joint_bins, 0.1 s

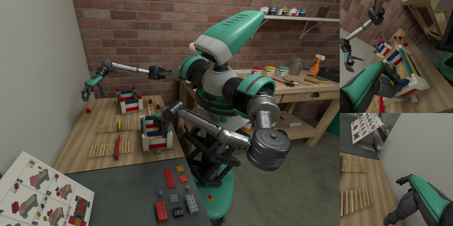R joints 63 65 -30 75 89 -66 -28, 621 -450 952, 16 7 -98, 90 41 17, 96, tips 15 -12 123, 24 104 125, 6 106 125, -10 40 66, -21 39 60. L joints 95 44 -87 120 99 -51 -36, 391 -31 888, 14 -12 -98, 25 97 -8, 3, tips 15 -36 125, 24 -53 126, 6 -56 126, -10 -43 56, -22 -42 51. Torso joints 186. Base. Camera 721 526 1385, -48 -71 -52, -84 54 3

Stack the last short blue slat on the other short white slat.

128 128 128 128 128 128 128 255 128 128 128 128 128 128 128 128 128 128 128 128 128 128 128 125 128 126 128 125 130 127 0 128 128 128 128 128 128 128 128 128 128 128 128 128 128 128 128 128 128 128
